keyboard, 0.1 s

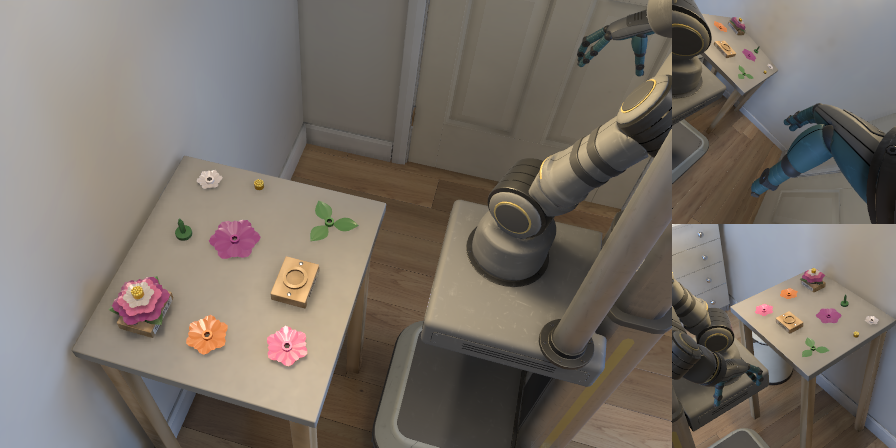R 488 790 923, 0 100 0, -96 0 29, 81, tips 13 -10 103, 18 89 104, 3 90 105. Base. Camera 1131, 0 81 59, 100 0 0

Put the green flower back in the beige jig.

B 1 -3 0.0
